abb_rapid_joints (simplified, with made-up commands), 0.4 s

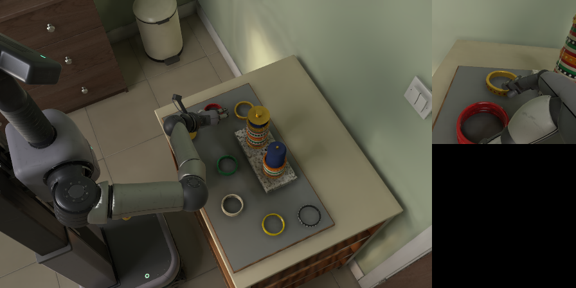R joints 72 17 73 97 7 66 -30, 520 127 859, 33 58 -74, 90 -43 7, 81, tips 12 -7 104, 20 87 105, 6 86 106, -8 34 55. Torso joints 803. Base. Camera 272 -633 2117, 15 45 -88, 92 -39 -5
MoveAbsJ [71.6,16.7,72.8,97.4,7.4,65.5,-29.9], v10, fine, tool0;
g_MoveTo 80.6;
Set_thumb [12.1,-7.4,104.1];
Set_index [20.2,86.7,105.2];
Set_middle [5.7,86.0,105.7];
Set_ring [-8.2,34.1,55.3];
Set_torso [803.0];
Set_base [0.0,0.0,0.0];

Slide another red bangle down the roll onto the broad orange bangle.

MoveAbsJ [70.4,14.3,72.4,93.6,6.6,64.3,-29.3], v40, fine, tool0;
g_MoveTo 80.1;
Set_index [20.1,86.0,105.2];
Set_middle [5.6,86.2,105.7];
Set_ring [-8.2,34.3,55.1];
Set_base [0.0,-0.1,0.0];
